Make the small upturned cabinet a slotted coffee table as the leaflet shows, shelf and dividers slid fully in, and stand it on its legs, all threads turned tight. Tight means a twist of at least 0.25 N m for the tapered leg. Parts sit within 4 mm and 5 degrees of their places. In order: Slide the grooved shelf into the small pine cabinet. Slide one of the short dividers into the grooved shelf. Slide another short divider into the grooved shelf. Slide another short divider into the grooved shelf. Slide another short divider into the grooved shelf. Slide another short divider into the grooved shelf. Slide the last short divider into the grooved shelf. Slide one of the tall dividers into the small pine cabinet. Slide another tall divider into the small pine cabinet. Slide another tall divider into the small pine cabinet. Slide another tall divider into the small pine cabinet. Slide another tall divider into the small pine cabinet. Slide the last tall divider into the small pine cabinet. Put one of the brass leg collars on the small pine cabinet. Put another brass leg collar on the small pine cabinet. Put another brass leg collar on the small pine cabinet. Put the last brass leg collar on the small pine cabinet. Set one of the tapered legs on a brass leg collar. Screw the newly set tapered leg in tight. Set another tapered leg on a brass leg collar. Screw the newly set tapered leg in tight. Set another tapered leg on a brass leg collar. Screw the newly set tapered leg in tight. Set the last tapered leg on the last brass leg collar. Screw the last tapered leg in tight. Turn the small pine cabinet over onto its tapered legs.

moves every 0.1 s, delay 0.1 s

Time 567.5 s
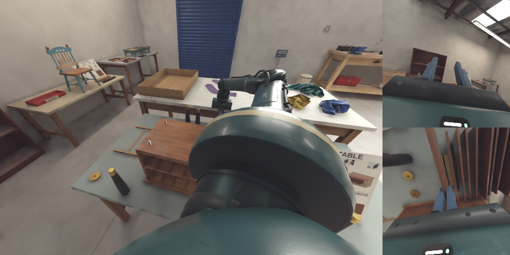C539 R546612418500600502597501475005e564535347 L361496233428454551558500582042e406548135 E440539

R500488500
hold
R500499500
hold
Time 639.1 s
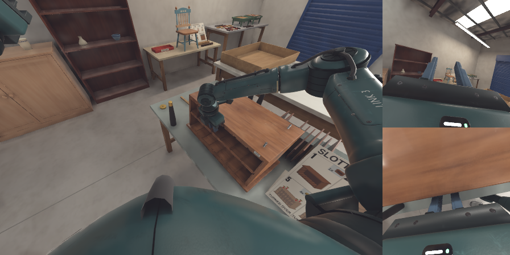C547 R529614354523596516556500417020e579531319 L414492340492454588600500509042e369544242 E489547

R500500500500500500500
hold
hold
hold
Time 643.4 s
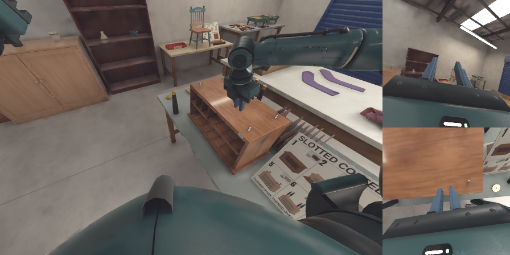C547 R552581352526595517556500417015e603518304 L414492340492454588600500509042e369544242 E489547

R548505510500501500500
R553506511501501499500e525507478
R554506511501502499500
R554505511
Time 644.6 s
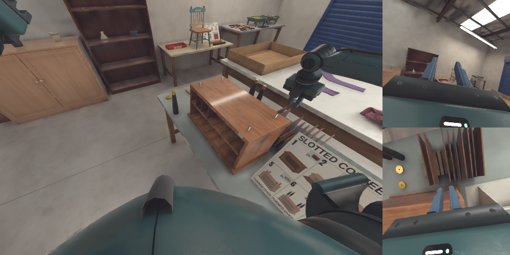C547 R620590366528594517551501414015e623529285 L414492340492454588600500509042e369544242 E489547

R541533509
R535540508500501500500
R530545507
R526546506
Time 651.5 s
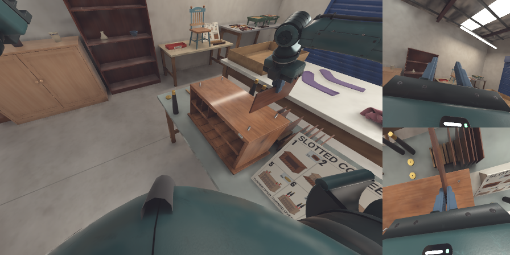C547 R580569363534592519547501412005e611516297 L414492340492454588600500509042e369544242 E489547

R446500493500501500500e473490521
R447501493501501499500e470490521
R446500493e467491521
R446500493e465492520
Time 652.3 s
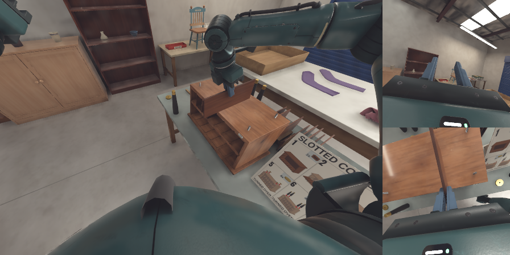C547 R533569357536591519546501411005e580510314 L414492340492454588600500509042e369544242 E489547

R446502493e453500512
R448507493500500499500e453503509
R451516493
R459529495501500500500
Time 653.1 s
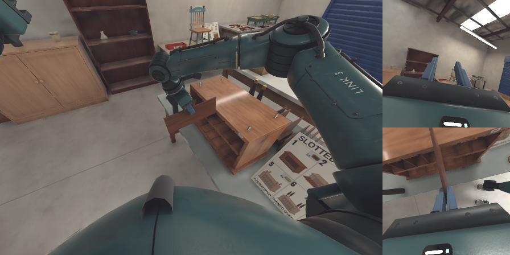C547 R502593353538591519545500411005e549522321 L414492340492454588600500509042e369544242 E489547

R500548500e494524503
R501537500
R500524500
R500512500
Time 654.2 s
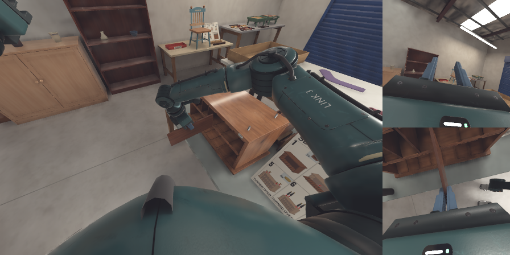C547 R502611353537591520546500411005e547532322 L414492340492454588600500509042e369544242 E489547

R505500502500499501500
R505500503
R505500503
R504501502
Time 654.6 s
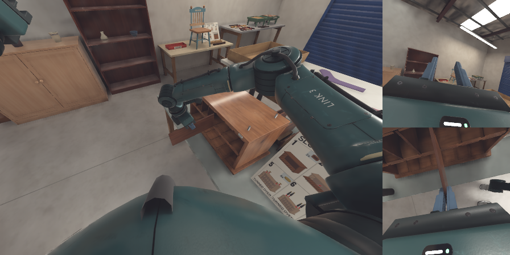C547 R503611354536591520547501411005e549532322 L414492340492454588600500509042e369544242 E489547

R504503502
R504503502
R504501502
R505499502
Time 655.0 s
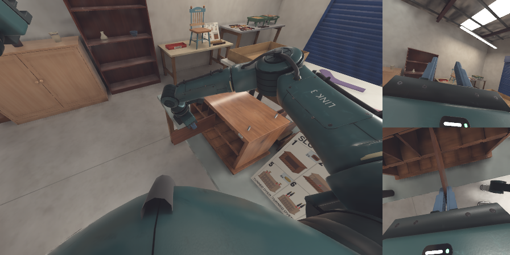C547 R505612354537591520546501411005e551532322 L414492340492454588600500509042e369544242 E489547

R505499503499500501500
R505498503
R504498502499500501500
R504498502500500502500
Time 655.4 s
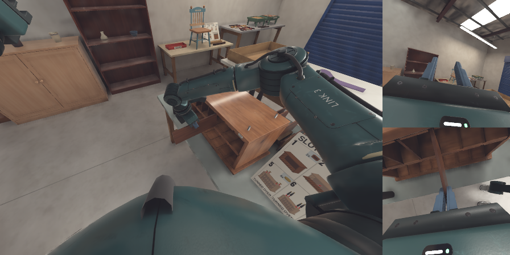C547 R507611356536591519546500411005e553532322 L414492340492454588600500509042e369544242 E489547

R504498502
R504498502499500501500
R504499503
R505499503499500501500
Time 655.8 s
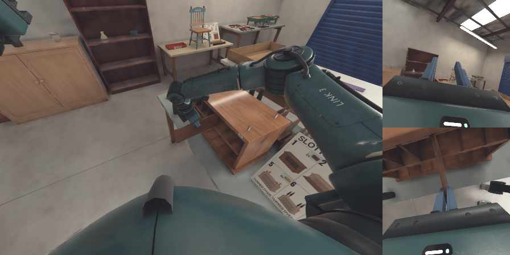C547 R509610356534592518546500411005e556531322 L414492340492454588600500509042e369544242 E489547

R504499502
R502499501500500501500
hold
hold
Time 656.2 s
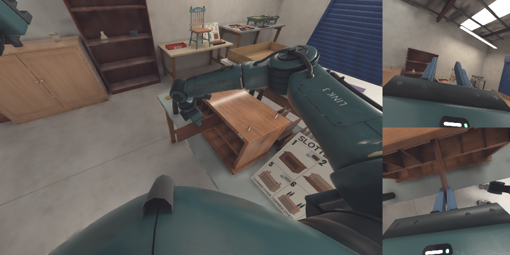C547 R510610357533593518546501411005e557531322 L414492340492454588600500509042e369544242 E489547

hold
R506498503499500501500
R512497506
R515497507499501502500
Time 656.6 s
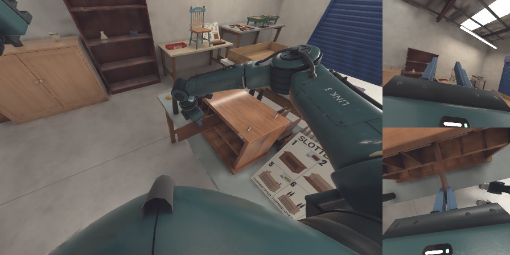C547 R513609359532593517546500411005e560531322 L414492340492454588600500509042e369544242 E489547

R516498508499501502500e513496499
R521498510
R525499512
R523500511
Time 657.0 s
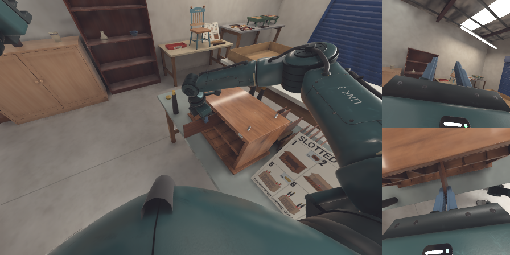C547 R522609363530594516546501411005e567530322 L414492340492454588600500509042e369544242 E489547

R518500509
R510500504
R504500501500500500515
hold
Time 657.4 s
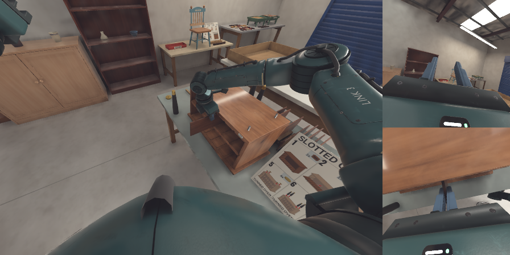C547 R526609365530594516546500411008e570530321 L414492340492454588600500509042e369544242 E489547

hold
hold
R498500499
R489501494
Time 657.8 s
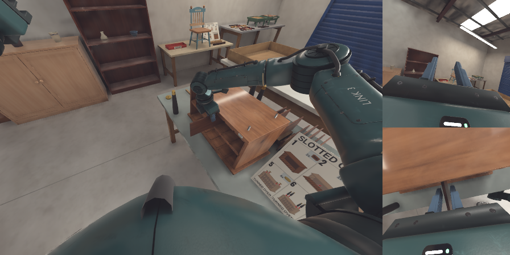C547 R526609365530594516546500411020e570530321 L414492340492454588600500509042e369544242 E489547

R477503488499500501500
R464504482e476502503
R457505478500500502500e470501503
R453505476500500502500e466503502
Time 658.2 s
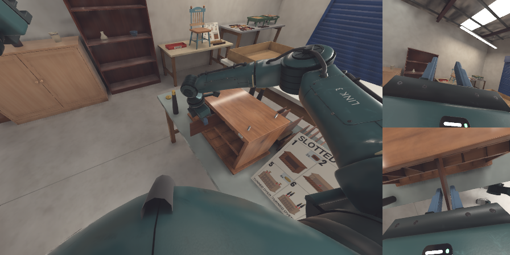C547 R512610358528595515546501411020e561531322 L414492340492454588600500509042e369544242 E489547

R454506476499500502500e467505500
R461506484
R473506494499500501500
R491505505
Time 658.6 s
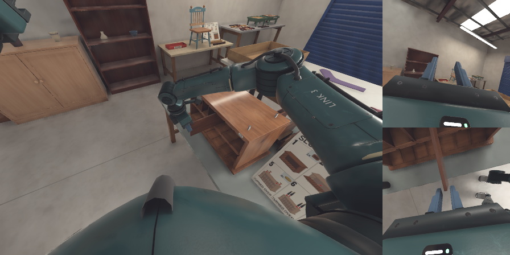C547 R496612351526595514546500411020e548533322 L414491340492454588600500509042e369544242 E489547

R507504513500500501500
R519503516
R526502515
R528500515
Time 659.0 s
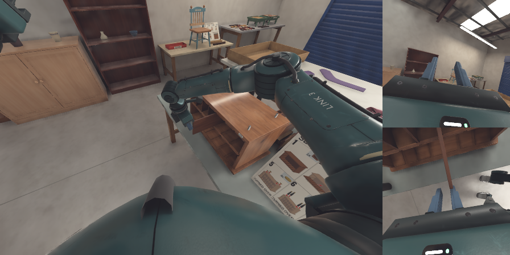C547 R502614357526596514546500411020e553534322 L414491340492454588600500509042e369544242 E489547

R528499515
R528500515e521495499
R528500514
R528500514
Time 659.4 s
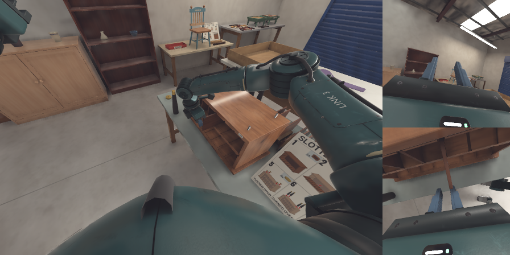C547 R514614364526596514546501411020e561534322 L414492340492454588600500509042e369544242 E489547

R528501514
R524500513
R520500510
R511500506
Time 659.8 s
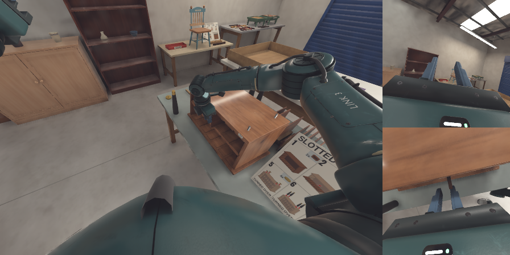C547 R525614369526596514546501411020e568534322 L414492340492454588600500509042e369544242 E489547

R504500502
hold
hold
R501500501
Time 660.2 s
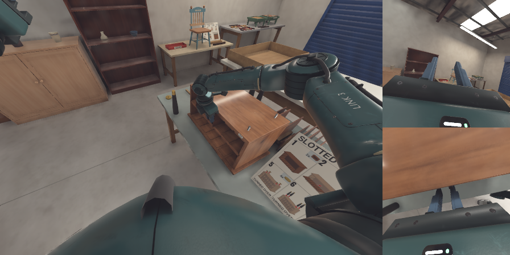C547 R526614369526596514546501411020e569534322 L414492340492454588600500509042e369544242 E489547

R503500502
R504500502
R505500502
R505500503
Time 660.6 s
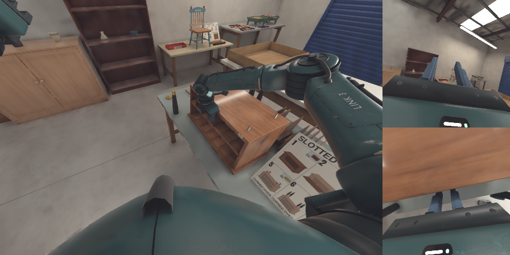C547 R528614370526596514546501411020e570534321 L414492340492454588600500509042e369544242 E489547

R505500503
R507500503500500500500
R500500500500500500500
hold
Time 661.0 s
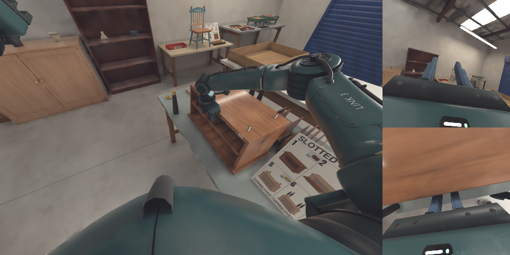C547 R528614371525596514546501411020e571535321 L414492340492454588600500509042e369544242 E489547

hold
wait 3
R499500499
R491498495
R482493491500500500495
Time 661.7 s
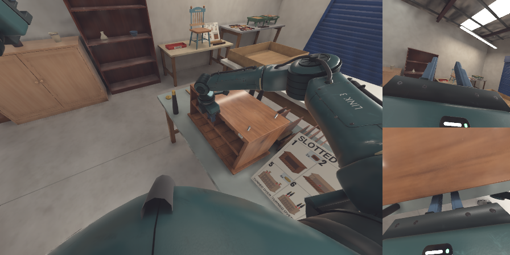C547 R528614370525596514546501411020e570535322 L414492340492454588600500509042e369544242 E489547

R481477490
R487462493
R499453496e505474497
R511453499e513472494
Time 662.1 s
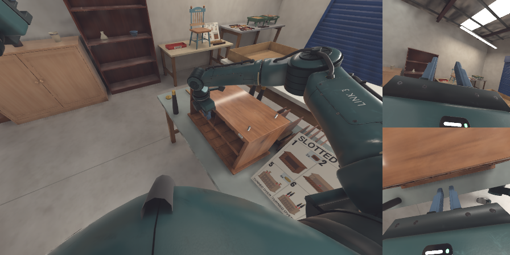C547 R521602367525596514546501411015e569527321 L414492340492454588600500509042e369544242 E489547

R528465500
R543480500500500499500
R552492500
R553498500500499499500
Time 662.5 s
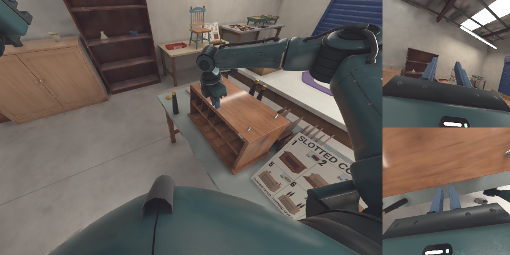C547 R535589367526596515546501411015e584522316 L414492340492454588600500509042e369544242 E489547

R553500500e538498482
R553500501
R553500501
R554500500500500499500
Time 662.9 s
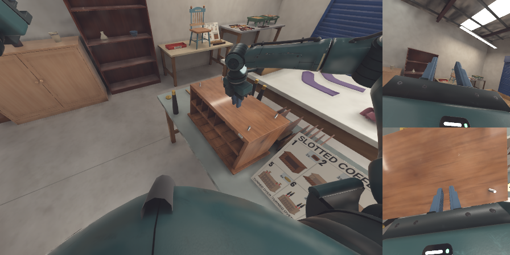C547 R558589367526595515547501412015e600522308 L414492340492454588600500509042e369544242 E489547

R554500500
R552500500e526503478
R553500501500499499500e524504478
R553500501e522505478
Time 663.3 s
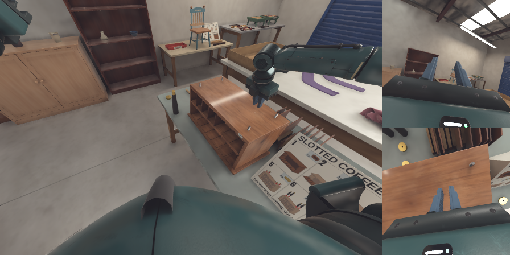C547 R581589367527595515547501412015e612524298 L414492340492454588600500509042e369544242 E489547

R554500500e520506478
R553500500501500499500e517505480
R553503501
R552507500
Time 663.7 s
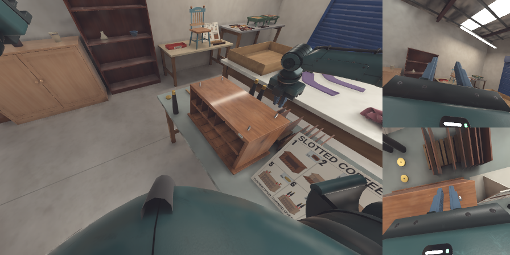C547 R605589367528595517548501412015e620527289 L414492340492454588600500509042e369544242 E489547

R551514500
R548520500500500499500
R544527500
R541532501501499499500
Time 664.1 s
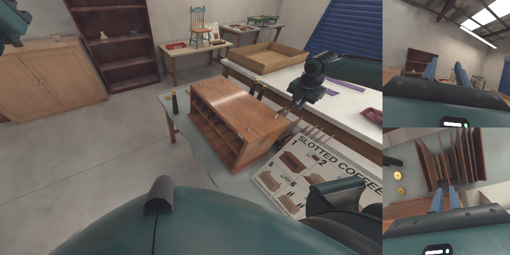C547 R627596367529594516548501412015e623532285 L414492340492454588600500509042e369544242 E489547

R537537501
R533541500e496510507
R530541500e494510511
R526537501e492511512
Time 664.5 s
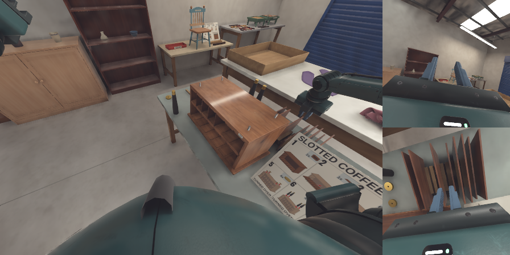C547 R643613367529594517549501413015e621536288 L414492340492454588600500509042e369544242 E489547

R520529501
R514519501
R506509500
R502504500
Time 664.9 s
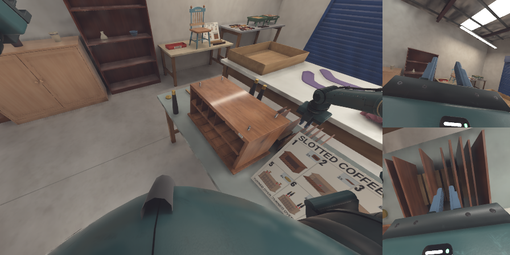C547 R651623367529594517549501413015e619540291 L414492340492454588600500509042e369544242 E489547

hold
hold
hold
hold
R499506499
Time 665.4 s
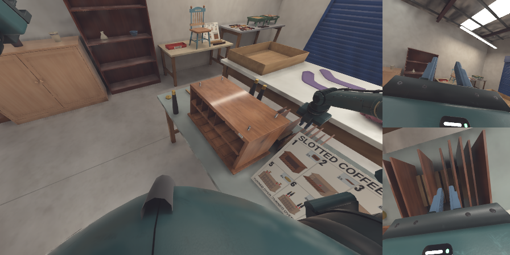C547 R651624367529594518549501413015e619540292 L414492340492454588600500509042e369544242 E489547

R499513499
R499519499500500499500
R500523500
R500524500
